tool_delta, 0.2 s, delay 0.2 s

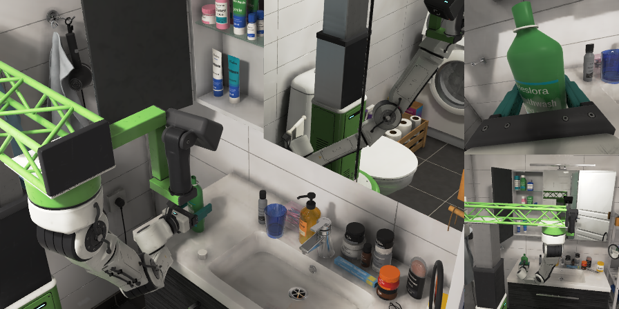R -139 1258 1671, 64 0 77, 77 0 -64, 74. Camera 1344, -1 54 84, 100 2 0

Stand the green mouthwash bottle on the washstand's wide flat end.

R499499499500500500520
